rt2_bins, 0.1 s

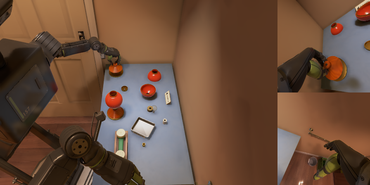R 497 -154 389, 0 0 -100, 100 0 0, 96, tips 15 -12 123, 21 106 124, 4 106 125, -13 107 122, -28 104 102. L 141 660 79, 0 8 -100, -77 -63 -5, 15, tips 14 -29 124, 24 -63 126, 6 -55 123, -10 -43 56, -22 -42 51. Base. Camera 609 -373 1054, -18 63 -75, 96 29 1

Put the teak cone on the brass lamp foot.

0 128 128 128 128 128 128 0 128 128 128 128 128 128 128 128 128 128 128 128 128 128 128 127 128 126 128 128 128 255 128 128 128 128 128 128 128 128 128 128 128 128 128 128 128 128 128 128
